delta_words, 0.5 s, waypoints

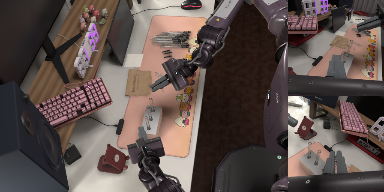R -78 878 630, -87 46 -20, -40 -39 83, 4. L -129 902 465, -21 34 92, 97 0 22, 0. Base. Camera 1837, -11 82 56, 99 13 0

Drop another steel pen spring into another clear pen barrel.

R left 15 down 8 near 36 tipnear 22 cw 5 tipleft 15 close 3 L right 0 B500500500
